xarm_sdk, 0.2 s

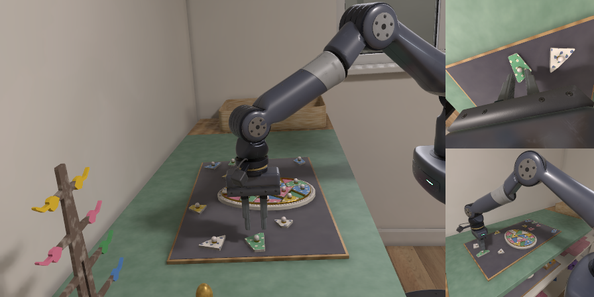R 610 273 59, 0 0 -100, 100 0 0, 24. Base. Camera 582 1128 484, 10 -95 -28, -99 -8 -8
arm.set_servo_cartesian([609.7, 273.3, 58.9, -179.9, 0.1, 90.3])
arm.set_gripper_position(183)
base.move(0.0, 0.0, 0.0)

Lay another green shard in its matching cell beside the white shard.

arm.set_servo_cartesian([610.5, 276.3, 51.8, -180.0, -0.2, 90.3])
